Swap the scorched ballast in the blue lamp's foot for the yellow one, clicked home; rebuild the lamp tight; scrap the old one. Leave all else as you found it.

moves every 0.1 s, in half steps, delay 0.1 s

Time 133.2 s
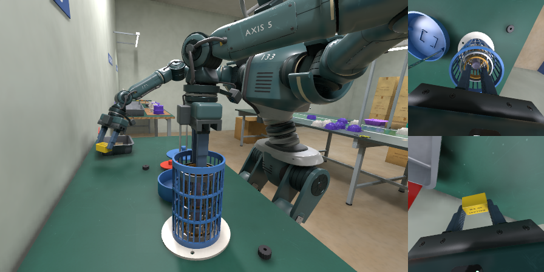C514 R405557437475588459594512468049e467474505 L500542346500600500532500405023e565468313

R550454457518472516500 L500532500
R551458459517472517500e509452485 L500528500
R551464459518472516500e507464487 L499516498
R551468459518472516500e504480489 L500506500500500500491
R550468457518472516500e503486487
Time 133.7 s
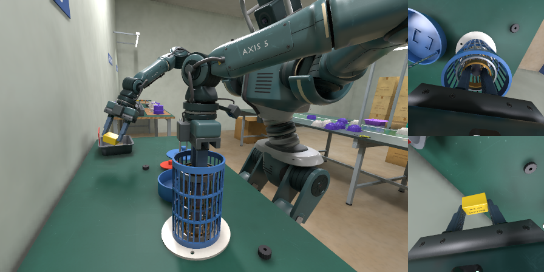C514 R419546425470590468595531497049e469463501 L500548345500600499532499405022e564471313

R551472459520472515500e500494484
R550470457518470513500e500494477
R550472460518472513500
R551472461520472512500 L500498500503500500494
R554474462520472512500
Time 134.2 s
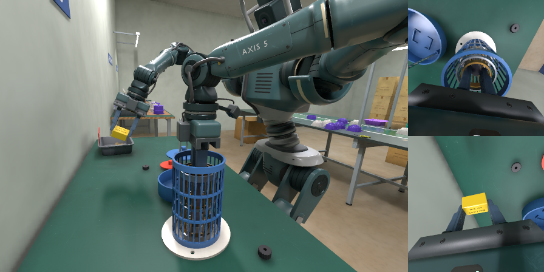C514 R432539414466591476587541529049e470459494 L500548345500600500532500405020e564471313

R555472463521472514500 L500498500500500500500
R552472466522472511500
R555472466522470511500
R556474468522472511500
R557472469522472511500
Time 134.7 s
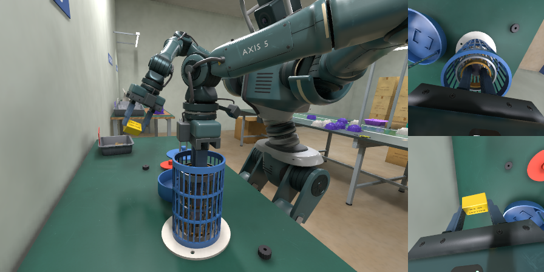C514 R447531405461590484570541559049e474451482 L500548345500600500532500405020e564471313

R559472471523472510500
R558472474522472508500
R560472475522472508500
R561472477523472507500e533472455
R561472477523472507500
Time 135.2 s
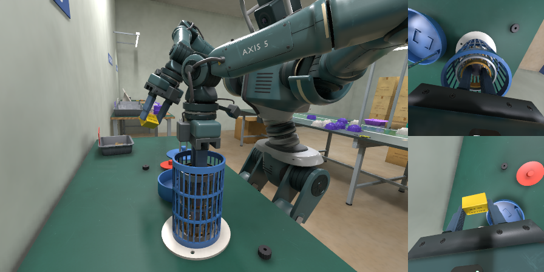C514 R464524398456590492548530582049e481444470 L500548345500600500532500405020e564471313

R563472480523472507500
R565472481523472507500
R566472483525472506500
R566472486525474506500
R558476489522476505500
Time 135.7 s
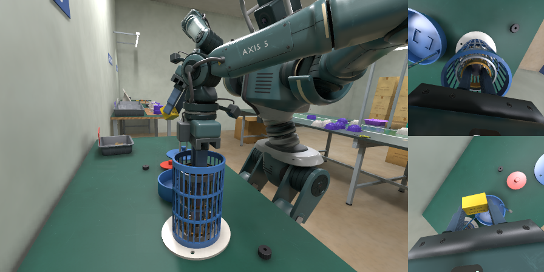C514 R481516393452588501522512597049e491438460 L500548345500600500532500405020e564471313

R547482491520476502500
R526488494531452500500
R509496498544424498500
R500500500550410495500
R498500501553406496500
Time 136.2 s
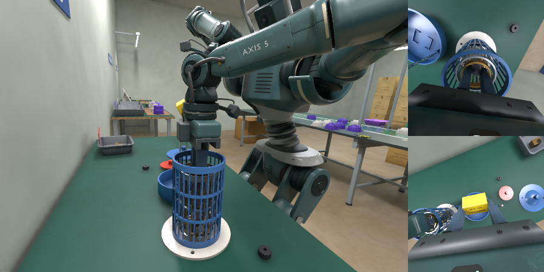C514 R488514392450587503469479593049e492439457 L500548345500600500532500405020e564471313

R501500502554408497500
R500500500554408497500
R500500500553408496500
R500500500553408496500
R500498500553408496500e496502501
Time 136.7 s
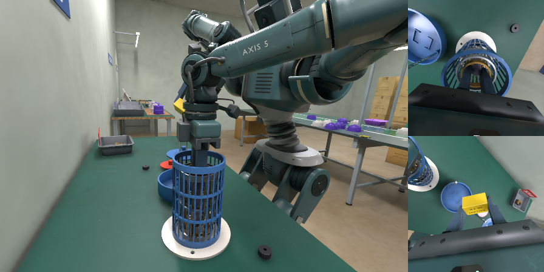C514 R488514392450587504415451518049e490442457 L500548345500600500532500405020e564471313

R500498500553406496500
R500500500553406496500
R501500502553408496500
R500500500552408497500
R500500500553408499500
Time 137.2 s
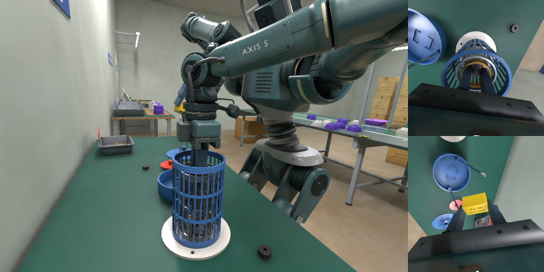C514 R488514392450587503440468426049e488444457 L500548345500600500532500405020e564471313

R500500500554408497500
R501504502550414495500
R501524502532446498500
R500550500513480500500
R500576500
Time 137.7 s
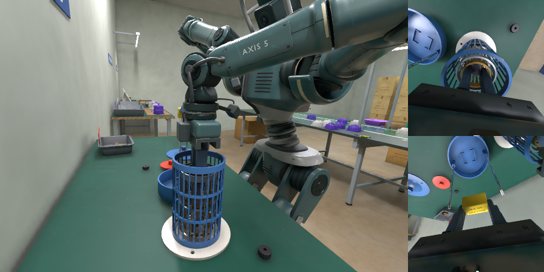C514 R488519392450587504493500400049e486448455 L500548345500600500532500405020e564471313

R500594500
R501602502e496546473
R501602502e499546473
R503604500e496558473
R503600500e486578480
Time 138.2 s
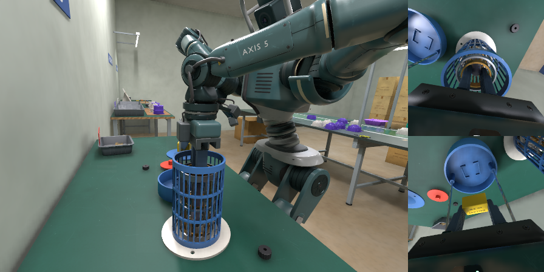C514 R488547392450586504493500400049e485462448 L500548345500600500532500405020e564471313

R501588502e482584491
R501578502e486582496
R500562500500498500500e488572502
R500548500e491560505
R500524500e494534505 Le498492501
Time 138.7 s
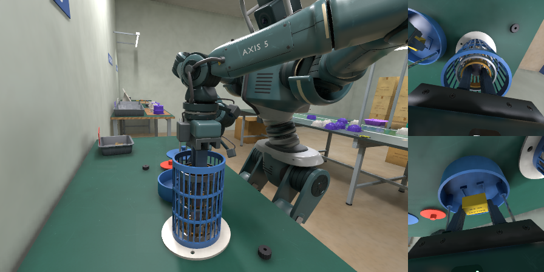C514 R488566392450587504494500400049e482482447 L500548345500600500532500405020e564471313

hold
R500498500
hold
hold
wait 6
R498508501
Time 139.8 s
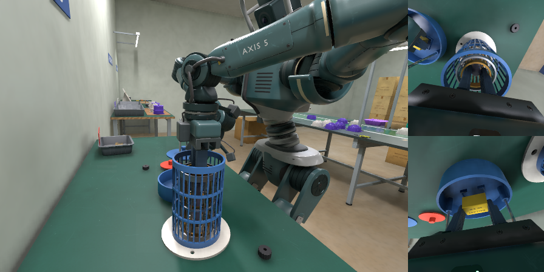C514 R488567392450587504493500400049e481484447 L500548345500600500532500405020e564470313

R494518502
R496520501
R498516501e497522505
R500514500e495530509
R501516502e496526508
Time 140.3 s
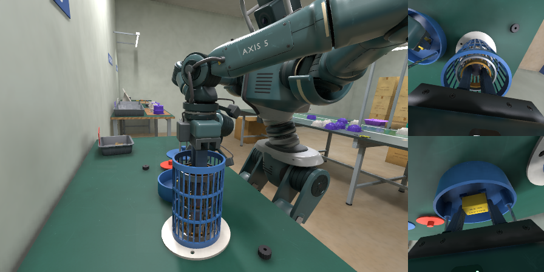C514 R487572392450587504493500400049e481489448 L500548345500600500532500405020e564470313

R502518499
R502526499
R500536500499498498500e503530500
R503544500e501536504 L497498500
R503546500e503536503
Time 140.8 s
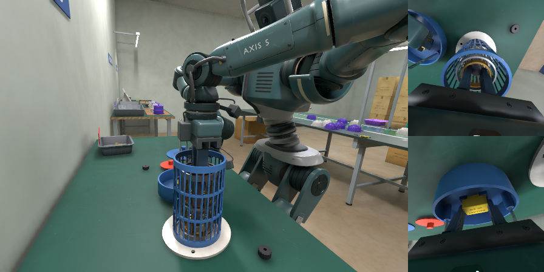C514 R486573392447585503493500400050e481492448 L500547346500600500532500405020e564470313

R503546500
hold
hold
hold
R503522500
R503502500
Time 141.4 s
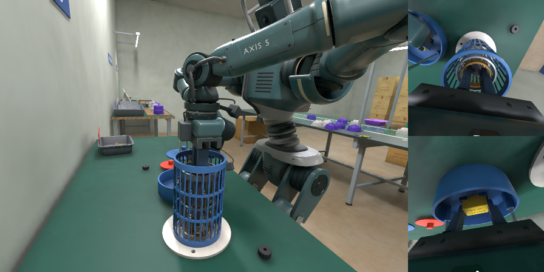C514 R486573392447585504493500400049e481493448 L500548346500600500532500405020e564470313

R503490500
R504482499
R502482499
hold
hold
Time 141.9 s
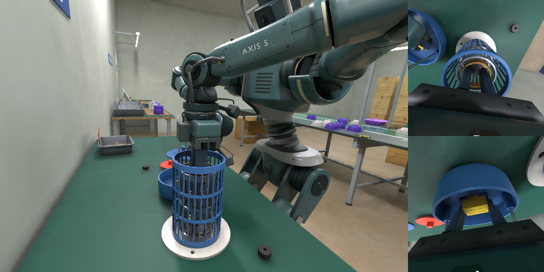C514 R487571392451587503494500400049e480491449 L500547345500600500532500405020e564470313

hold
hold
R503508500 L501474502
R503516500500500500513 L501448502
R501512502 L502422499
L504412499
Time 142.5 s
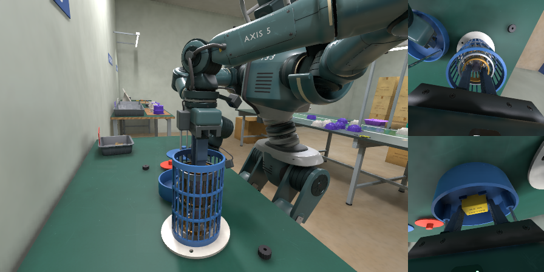C514 R487573392450587503494500400062e480492449 L500537345500600500532500405019e566467313

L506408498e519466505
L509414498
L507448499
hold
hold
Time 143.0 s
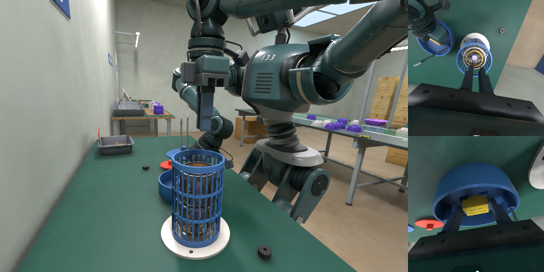C514 R487574392450587503494500400062e480493449 L501520345500600500532500405014e570462314

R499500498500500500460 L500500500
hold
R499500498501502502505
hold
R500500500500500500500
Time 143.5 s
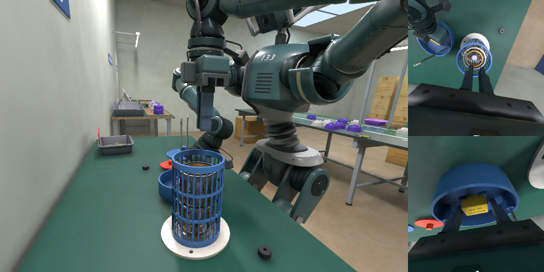C514 R486574392450586504493500400062e481493449 L501520345500600500532500405014e569462314

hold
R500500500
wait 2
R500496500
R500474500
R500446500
